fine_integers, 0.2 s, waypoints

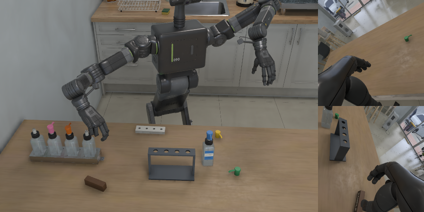R 510 -540 1111, -1 0 -100, 84 54 -1, 47, tips 15 16 124, 24 77 125, 6 77 126, -10 40 66, -21 39 60. L 411 284 1183, 0 -1 -100, -100 0 0, 96, tips 15 12 123, 21 -106 124, 4 -106 125, -13 -107 122, -28 -104 102. Base. Camera 1624 -587 2014, -79 22 -57, 29 96 -2
50982,-53996,111146,-14976,-27553,91,4654,1497,1579,12427,2381,7742,12509,604,7725,12562,-986,3997,6595,-2140,3857,5974,41107,28436,118338,22177,-22105,77,9600,1505,1198,12309,2110,-10565,12424,401,-10618,12530,-1255,-10691,12154,-2814,-10436,10223,0,0,0

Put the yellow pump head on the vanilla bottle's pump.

50645,-54474,111083,-15006,-27541,13,4678,1534,1508,12420,2378,7745,12506,606,7783,12566,-990,3988,6593,-2095,3908,5935,40793,27972,118558,22196,-22171,24,9600,1501,1197,12309,2112,-10564,12424,402,-10618,12530,-1257,-10691,12154,-2816,-10435,10223,468,2089,424
